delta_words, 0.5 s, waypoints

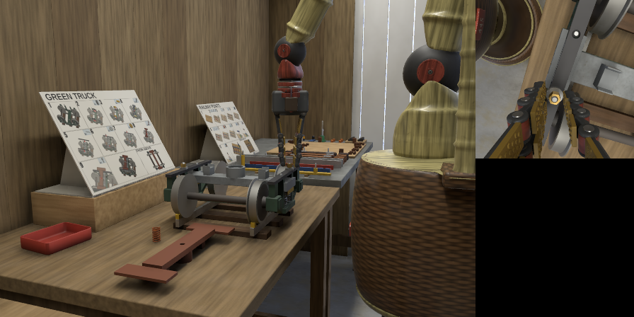R 136 191 1181, 0 100 0, -100 0 2, 21. Base. Camera 364, 0 16 99, 100 1 0

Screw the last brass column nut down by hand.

R left 1 ccw 13 close 14 B500500500
